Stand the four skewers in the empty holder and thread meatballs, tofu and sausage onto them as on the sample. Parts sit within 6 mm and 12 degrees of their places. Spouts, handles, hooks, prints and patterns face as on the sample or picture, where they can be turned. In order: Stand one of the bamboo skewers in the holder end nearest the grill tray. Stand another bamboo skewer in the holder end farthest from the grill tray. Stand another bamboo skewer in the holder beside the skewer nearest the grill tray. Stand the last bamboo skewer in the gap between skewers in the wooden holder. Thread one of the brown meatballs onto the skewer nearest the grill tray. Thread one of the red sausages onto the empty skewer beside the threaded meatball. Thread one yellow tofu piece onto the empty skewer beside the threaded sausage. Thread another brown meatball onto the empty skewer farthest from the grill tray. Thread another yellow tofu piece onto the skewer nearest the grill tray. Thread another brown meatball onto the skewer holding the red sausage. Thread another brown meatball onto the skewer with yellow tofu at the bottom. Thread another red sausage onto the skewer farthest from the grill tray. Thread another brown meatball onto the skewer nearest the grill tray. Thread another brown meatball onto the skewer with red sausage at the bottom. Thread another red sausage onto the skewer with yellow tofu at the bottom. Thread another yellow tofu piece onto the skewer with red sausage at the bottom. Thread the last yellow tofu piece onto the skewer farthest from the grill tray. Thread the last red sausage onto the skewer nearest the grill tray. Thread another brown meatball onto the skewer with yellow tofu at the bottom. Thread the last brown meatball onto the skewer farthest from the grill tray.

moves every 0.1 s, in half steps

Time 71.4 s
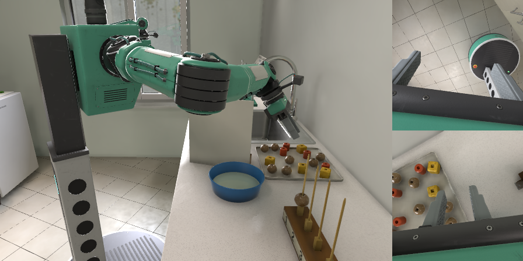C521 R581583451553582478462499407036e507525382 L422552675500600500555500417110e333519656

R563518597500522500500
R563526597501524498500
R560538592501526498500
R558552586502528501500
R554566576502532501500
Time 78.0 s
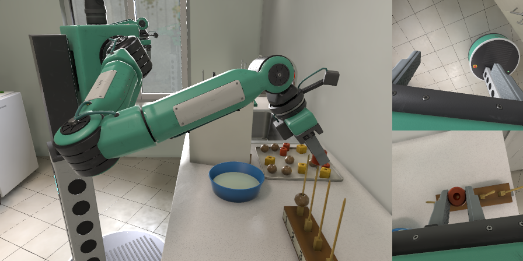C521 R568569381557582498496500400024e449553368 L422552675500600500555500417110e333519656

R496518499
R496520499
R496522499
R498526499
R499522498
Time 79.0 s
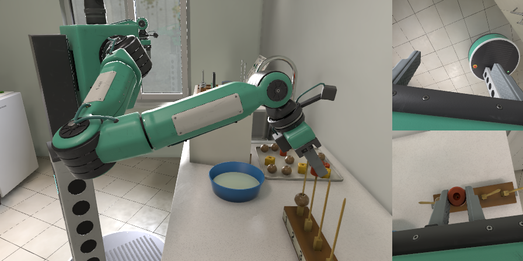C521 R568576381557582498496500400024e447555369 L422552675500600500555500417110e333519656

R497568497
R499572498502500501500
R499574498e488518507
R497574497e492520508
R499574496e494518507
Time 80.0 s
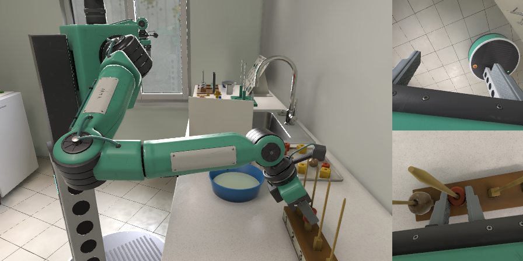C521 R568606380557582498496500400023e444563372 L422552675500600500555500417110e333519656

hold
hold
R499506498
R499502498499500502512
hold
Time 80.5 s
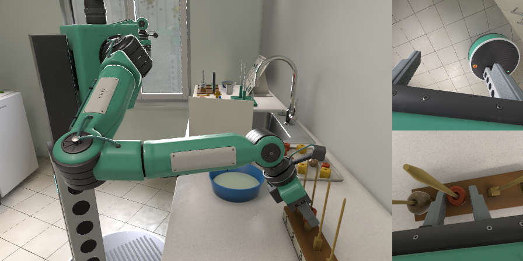C521 R568606380557582498496500400035e443563372 L422552675500600500555500417110e333519656

hold
hold
R492494500
R465482499
R439466503e443462489
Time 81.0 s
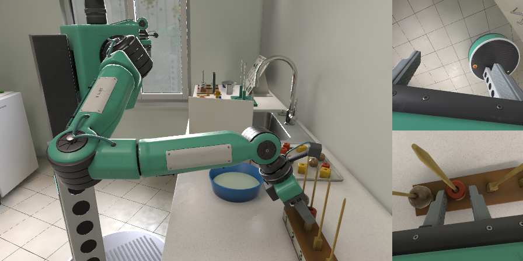C521 R564604380557582498496500400035e441562372 L423552675500600500555500417110e333519656

R430446523500496500500e438444486
R442428549500492500505e455432484
R476420574500488500500e494444484
R508420595502484501500
R529424603502480501500
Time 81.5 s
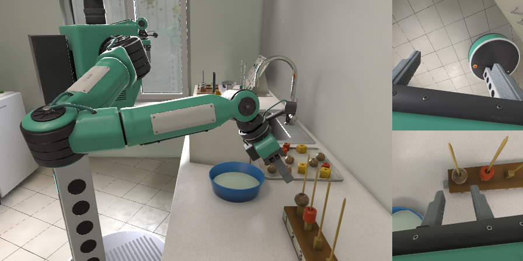C521 R556585398557582504506500400040e435548368 L422552675500600500555500417110e333519656

R537430603500476500500e576476487
R545438603500470500500e591478491
R557446606500466500500e610480498
R568462603500460500500e617476504
R579476601502454501500e621470511
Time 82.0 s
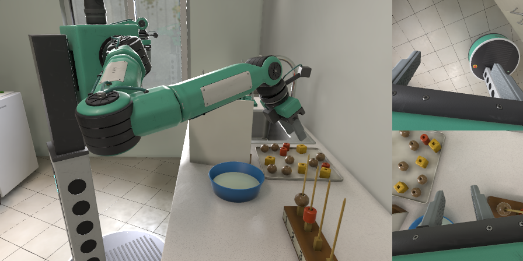C521 R571571426552583521537500407040e461542366 L422552675500600500555500417110e333519656

R585494595502452501500e619466519
R586508589501452498500e618464529
R584532580501456498500e609458533
R581556569501462498500e605456540
R575580555501470498500e594462543
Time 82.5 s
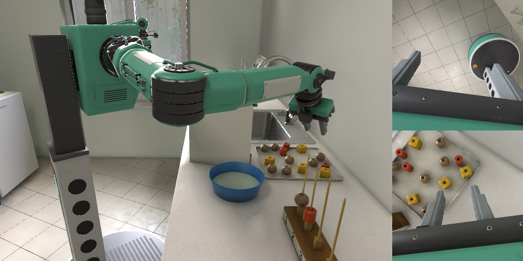C521 R595580448540583540570501429040e492531374 L422552675500600500555500417110e333519656

R567592543501476498500
R562604533500482500500
R555608525500486500500
R549598519501488498500
R538578514501490498500
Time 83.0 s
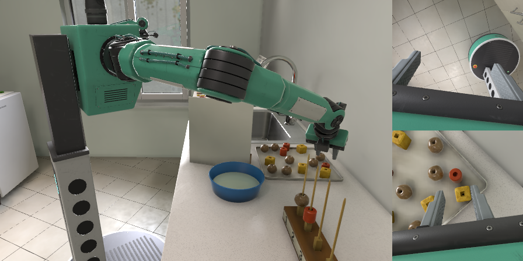C521 R610606457533582546581501441040e515524388 L422552675500600500555500417110e333519656

R519544505
hold
R497498495
hold
R498504499500500500497
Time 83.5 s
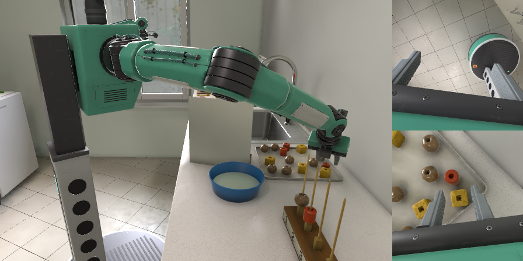C521 R612610457533582547581501442040e519525392 L422552675500600500555500417110e333519656

R498526501500500500496
R498548501
R498550499
R498540499
R497522497500500500497
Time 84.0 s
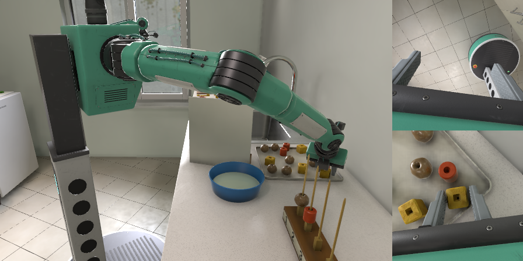C521 R612621458533582547581501442033e522527395 L422552675500600500555500417110e333519656

R496506499
R498498499500500500497
hold
R498498499500500500497
hold
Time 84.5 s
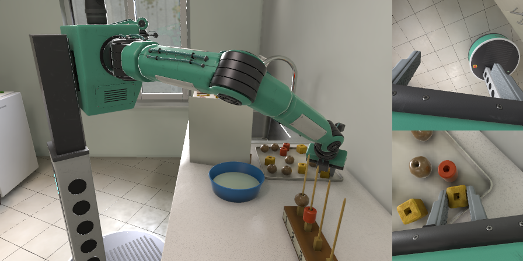C521 R612621458532582547581501442028e522527396 L422552675500600500555500417110e333519656

hold
R498498499500500500497
hold
R498498501
hold
hold
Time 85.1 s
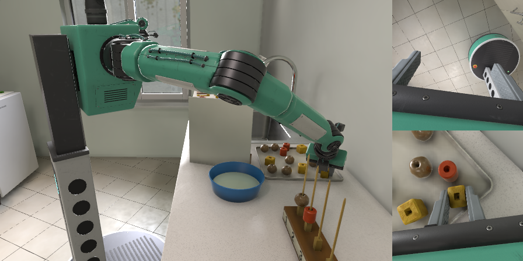C521 R612621458532582547581501442025e522527396 L422552675500600500555500417110e333519656

hold
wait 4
R498466499
R499430498
R495400486500506500500
R487390472500512500500
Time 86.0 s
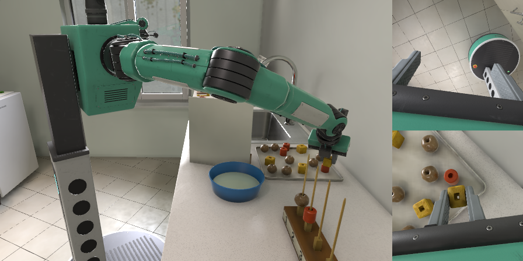C521 R611606456534582546580501439025e518525391 L422552675500600500555500417110e333519656

R478392449500522500500
R471402428500530500500
R469412415500534500500
R463418412500534500500
R457424410501534498500e420534458
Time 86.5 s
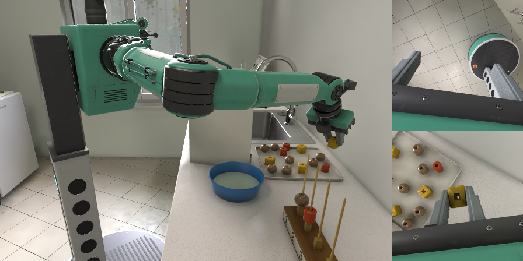C521 R603581436545582534559500420025e497528376 L422552675500600500555500417110e333519656

R452430409501534498500
R448440406502534501500
R443446402499534502500
R439450401500534500500e419524477
R437454401500532500500e420526481
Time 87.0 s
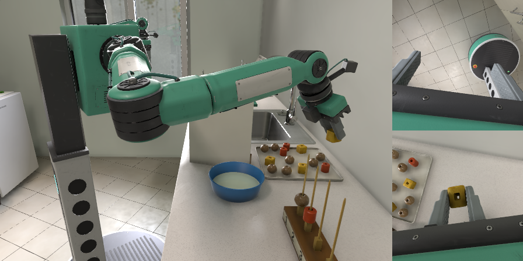C521 R588566410555582518531501405025e474536368 L422552675500600500555500417110e333519656

R436462398500532500500e423524486
R434468398500530500500e424520490
R430478397500528500500e421520494
R429490399500524500500e424516497
R428506398500520500500e421518500
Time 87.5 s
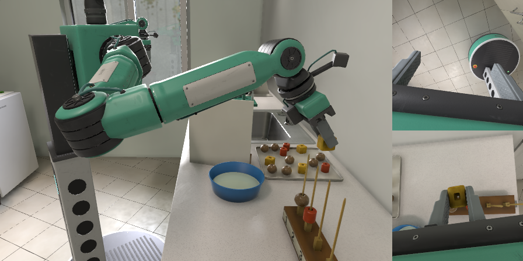C521 R570561383558582504506501400025e453542365 L422552675500600500555500417110e333519656

R428518403500516500500e422520504
R435522417498514499500e432516507
R449520435498510499500e448512507
R470512463e472508505
hold
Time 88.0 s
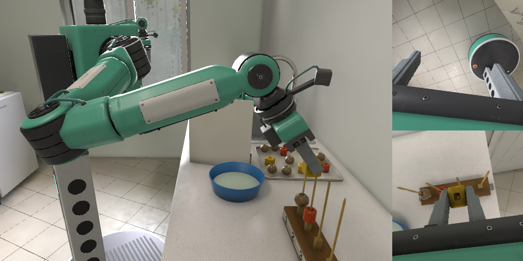C521 R558565366558581498497500400025e436546367 L422552675500600500555500417110e333519656

R500498500
hold
hold
R515500498
R533502498500502500500
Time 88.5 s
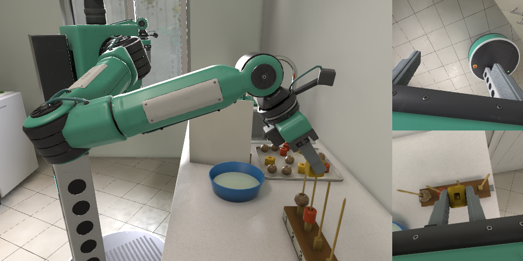C521 R560565366558582498497500400025e438546367 L422552675500600500555500417110e333519656

R544504497
R542506499
R525510498e523504500
R507514498
R496516499
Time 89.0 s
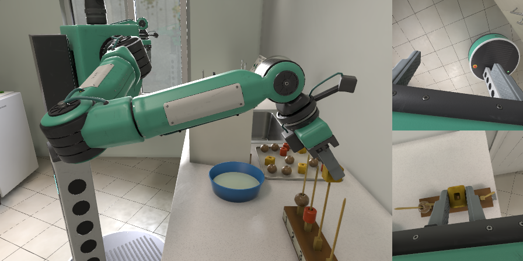C521 R568568366558582498496500400025e445545366 L422552675500600500555500417110e333519656

R494516498
R496518499502500501500
R498520499
R498514499
hold
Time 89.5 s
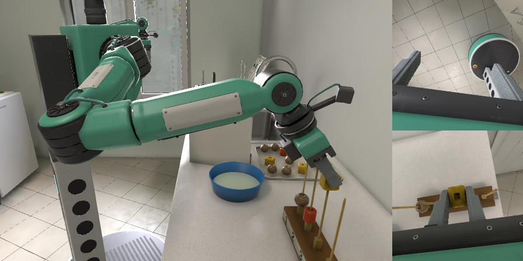C521 R568573366557582498496501400025e444546366 L422552675500600500555500417110e333519656

hold
hold
R498498499500500500512
hold
hold
hold
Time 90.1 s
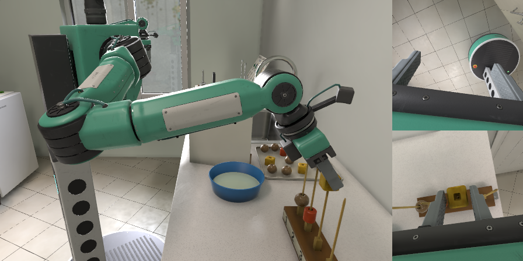C521 R568573366557582498496501400037e444546366 L422552675500600500555500417110e333519656

R500486500
R502462499e515492498
R502458499499500502476e515492498
R500476500
hold
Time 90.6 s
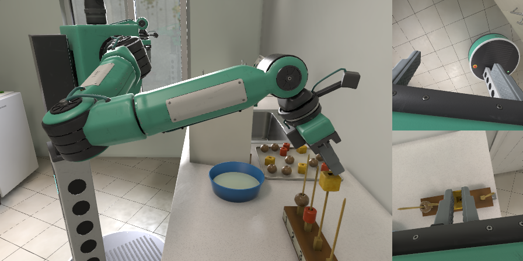C521 R568566366556582498496500400013e447544366 L422552675500600500555500417110e333519656

hold
R497512497
R497538497
R497558497
R498570499e486520505
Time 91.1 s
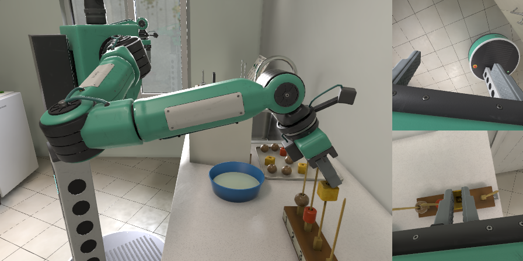C521 R568575366557582498496500400013e445545366 L422552675500600500555500417110e333519656

R499574498e490524506
R499574498e492524506
R497574497
R497574497
R496566499
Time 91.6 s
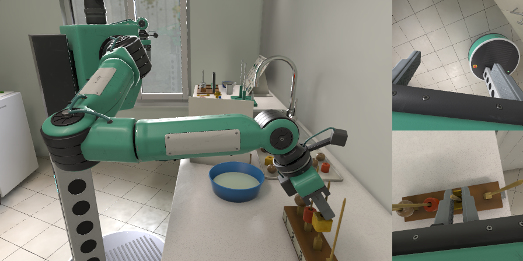C521 R568594366557582498496500400013e444550367 L422552675500600500555500417110e333519656

R498552499e499516504
R499536498
hold
hold
R496502499
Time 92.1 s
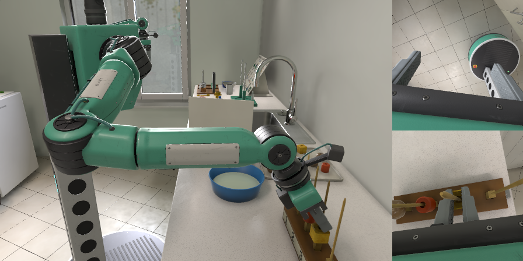C521 R568600366557582498496500400013e443552368 L422552675500600500555500417110e333519656

hold
R486488498
R463466501
R447450519500502500530e450494503
R448446555e453496504
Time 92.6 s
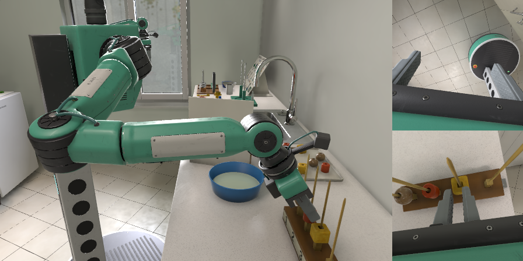C521 R560593368557582498495500400026e437551368 L422552675500600500555500417110e333519656

R460450589500504500500e470494503
R475460609500504500500e492490498
R490470617500506500500e518496496
R502478618502506501500e541498494
R517486616502508501500e570498494
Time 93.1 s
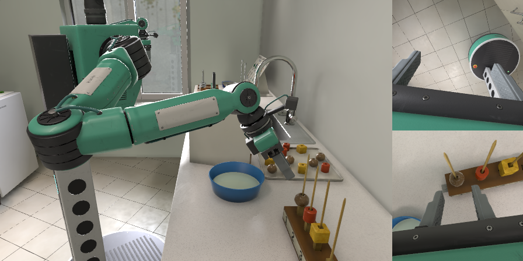C521 R556584398556582495490500401043e437550368 L422552675500600500555500417110e333519656

R532494614500510500500e595490492
R550504608500512500500e621484497
R564512602502514501500e639476506
R573518594502514501500e647464516
R577520586500514500500e650450527
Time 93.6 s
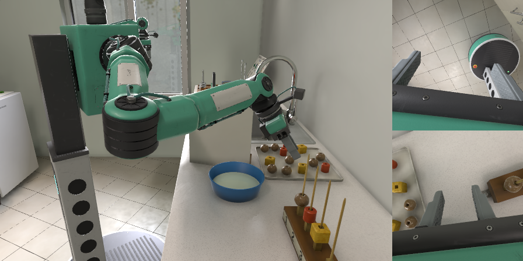C521 R573587426555583487478500402043e470544368 L422552675500600500555500417110e333519656

R580520581501516498500e653426540
R580520581501516498500e651412554
R577524584500514500500
R575528586502514501500
R574530588502514501500
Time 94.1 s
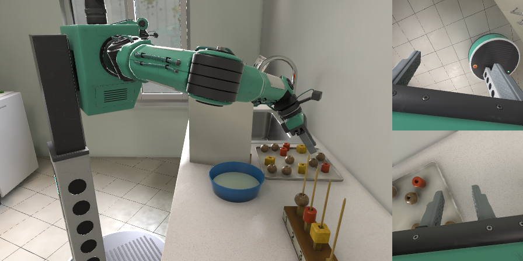C521 R594594448553582479464500407043e509525384 L422552675500600500555500417110e333519656

R570532589500514500500
R567532592501514498500
R565536592501514498500
R560540592500514500500
R558542594500512500500
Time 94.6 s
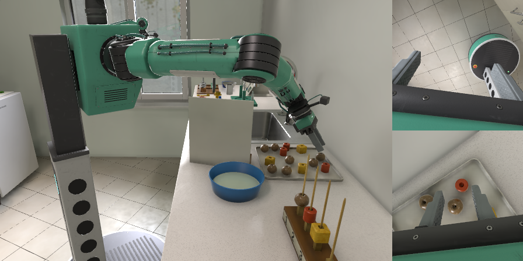C521 R613605473549582472452499413043e536519414 L422552675500600500555500417110e333519656

R551540588501510498500e557516622
R543534573501510498500e540516606
R529520549
R511508520502502501500
hold
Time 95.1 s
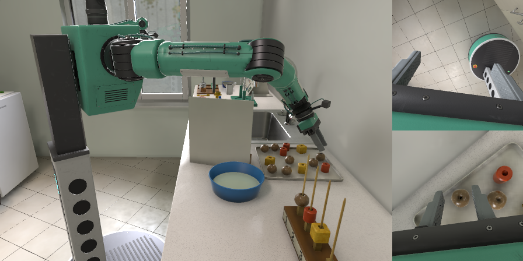C521 R621611487548582469446500416043e545523436 L422553676500600500555500417110e333520656

hold
R499498498
hold
hold
R501498498
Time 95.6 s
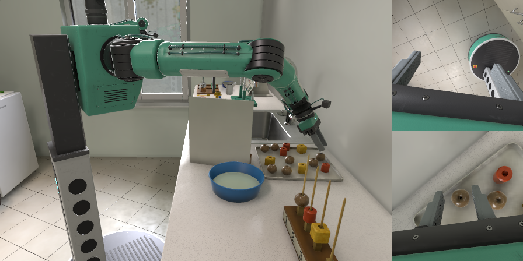C521 R621611487548582470447500415043e545523436 L422552676500600500555500417110e333520656

hold
hold
hold
hold
R499526498498500499497
R499550498
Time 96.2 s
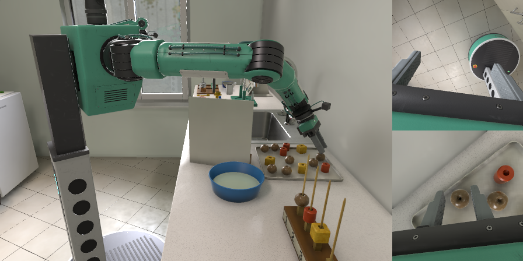C521 R621615486548582469447499415040e545524437 L422552675500600500555500417110e333520656

R498552499501500498497
R498540499
R497522497500500500497
R499506498
R499500498500500500497
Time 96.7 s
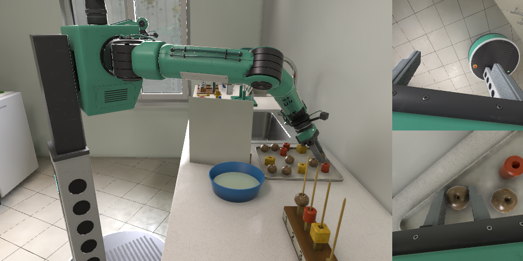C521 R621623486548582469446500416034e546528440 L422552675500600500555500417110e333520656

hold
hold
hold
R499498498500500500497
R498498499500500500509
R500498500500500500497
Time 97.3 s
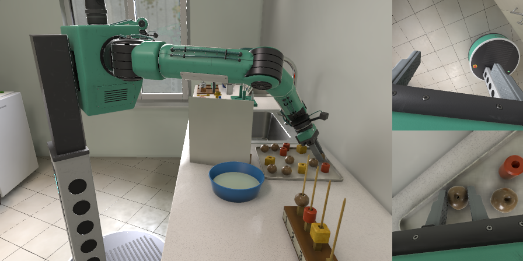C521 R621623487548582469447499416030e546528440 L422552675500600500555500417110e333520656

hold
R499498498
R499498498500500500509
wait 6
R497498497
hold
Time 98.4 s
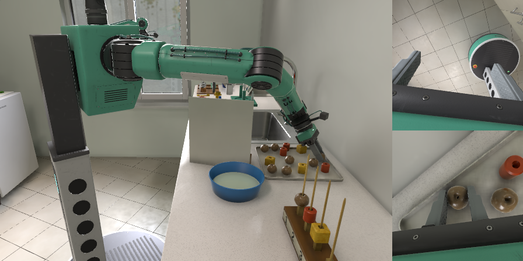C521 R621623486548582469446499416030e546529440 L422552675500600500555500417110e333520656

hold
R499498498
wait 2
R499494498
R499486498502498499500
R498464499e500478494
R497438497500498500500
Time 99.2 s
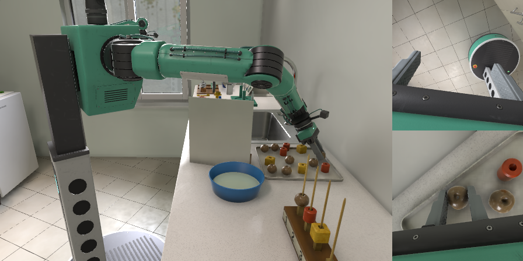C521 R621619486549582470447500415030e546526438 L422552675500600500555500417110e333520656

R492412481500496500500
R485402461500492500500
R474408433500484500500
R466428410499478502500
R462438399499478502500
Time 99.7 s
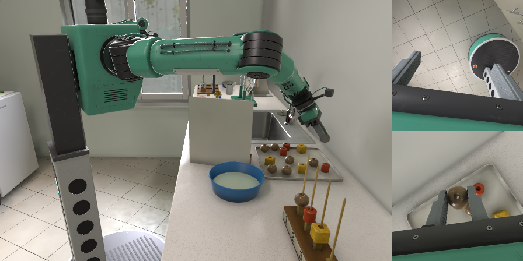C521 R616597474552582476457500410030e537517416 L422552675500600500555500417110e333519656

R461442399500478500500
R459444398500478500500
R456448400500480500500
R455452397500484500500
R453458395498486499500
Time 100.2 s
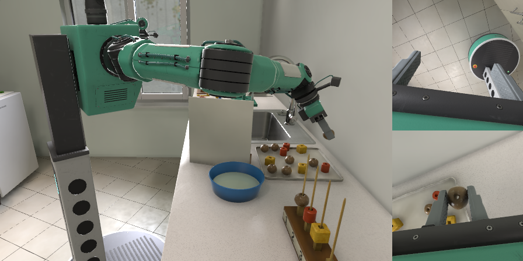C521 R605583447555582486475500403030e512523386 L422552675500600500555500417110e333519656

R452462392498488499500e395552429
R449464394500490500500e397558442
R449466394500492500500e399558453
R449468394500492500500e404552464
R447470393500492500500e408550474
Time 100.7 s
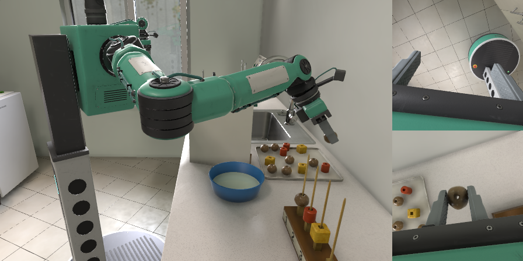C521 R592573418557582492485500401030e483538371 L422552675500600500555500417110e333519656

R447468393500492500500e412544481
R448468391500492500500e417538486
R448468391500492500500e424530490
R446472391498494499500e429526494
R446478391498494499500e435522497
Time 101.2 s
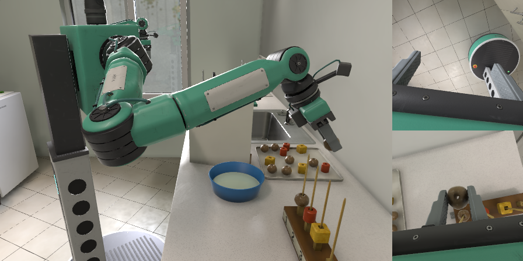C521 R578565390557582496492501400030e461548367 L422552675500600500555500417110e333519656

R446484391500494500500e440520501
R444492390500494500500e446518502
R444502392e445518504
R443512396e449518505
R448516408500500500500e457514505
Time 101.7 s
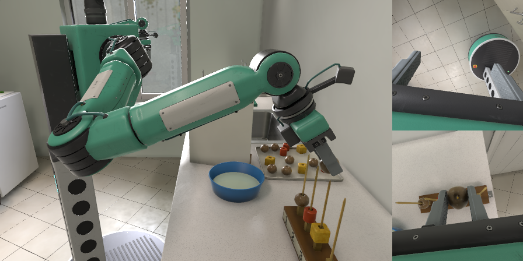C521 R563564361557582499497501400030e445553368 L422552675500600500555500417110e333519656

R457514427500498500500e470510504
R476508458
R491502485
hold
hold
